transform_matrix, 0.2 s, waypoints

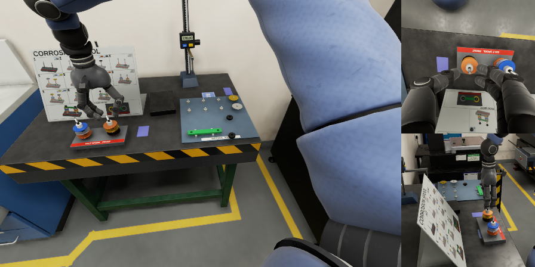R 754 85 131, 1 0 -100, 25 97 1, 34, tips 0 -29 177, 15 28 178, -15 27 178. Base. Camera 134 -33 531, 67 -27 -69, -38 -93 0
matrix: -0.969 0.245 0.006 0.754 0.245 0.969 0.004 0.085 -0.005 0.006 -1.000 0.131; gripper: 0.034; thumb: 0.000 -0.029 0.177; index: 0.015 0.028 0.178; middle: -0.015 0.027 0.178
base: 0.000 0.000 0.000

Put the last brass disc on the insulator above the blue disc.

matrix: -0.969 0.246 0.005 0.756 0.246 0.969 0.002 0.058 -0.005 0.003 -1.000 0.166; gripper: 0.051; thumb: 0.000 -0.038 0.177; index: 0.015 0.036 0.178; middle: -0.015 0.036 0.178
